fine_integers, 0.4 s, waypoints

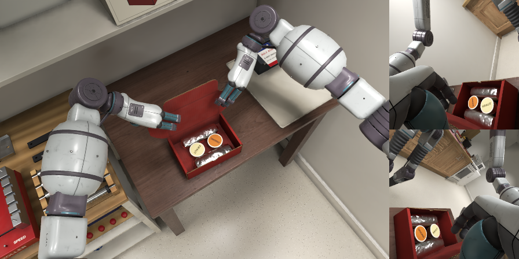R 698 -256 960, 22 34 -91, -63 77 14, 61, tips 21 17 153, 30 98 154, 6 99 155. L 714 -13 962, 14 -37 -92, 70 69 -17, 62, tips 21 -17 153, 30 -99 154, 6 -99 154. Base. Camera 263 86 1754, 42 -20 -89, -51 -86 -5
69784,-25583,96016,-9045,26431,3686,6091,2140,1744,15296,2984,9847,15435,583,9904,15452,71370,-1334,96240,10493,26262,-4343,6187,2114,-1675,15334,2961,-9863,15440,591,-9941,15442,0,0,0

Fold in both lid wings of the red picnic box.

69822,-25184,94413,-6351,27581,4064,6069,2147,1722,15296,2981,9869,15437,586,9876,15384,71642,-1792,94621,8239,27418,-4637,6211,2131,-1639,15333,2962,-9851,15459,588,-9944,15440,-21,10,2
